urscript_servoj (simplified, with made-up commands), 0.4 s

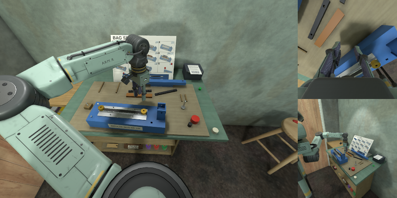R joints -63 109 81 112 -111 -91 1, 662 25 103, -1 0 -100, -79 -62 1, 39. Torso joints 611. Base. Camera 236 -3 521, 69 -2 -73, -4 -100 0
servoj([-1.0913, 1.9007, 1.4140, 1.9569, -1.9410, -1.5910, 0.0120])
rq_move(173)
set_torso([0.611])
set_base([0.000, 0.000, 0.0000])

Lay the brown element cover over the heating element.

servoj([-1.0568, 1.9046, 1.4583, 1.8956, -1.9243, -1.5694, -0.5695])
set_base([0.000, 0.000, -0.0002])
